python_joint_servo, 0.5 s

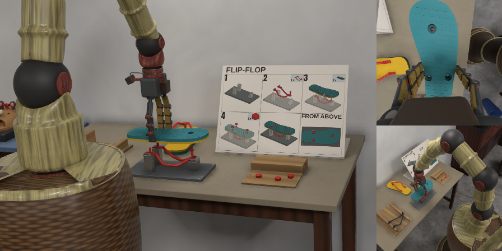R joints 20 15 38 95 0 33 86, 518 -177 131, -1 0 -100, -96 28 1, 88. Torso joints 267. Camera -1309 -463 723, 95 10 -30, 8 -99 -8
arm.servo_j([0.350, 0.260, 0.655, 1.662, 0.003, 0.570, 1.498])
arm.gripper.move(0.088)
torso.move(0.267)

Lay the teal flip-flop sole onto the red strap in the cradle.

arm.servo_j([0.349, 0.295, 0.674, 1.648, 0.001, 0.529, 1.501])
arm.gripper.move(0.079)
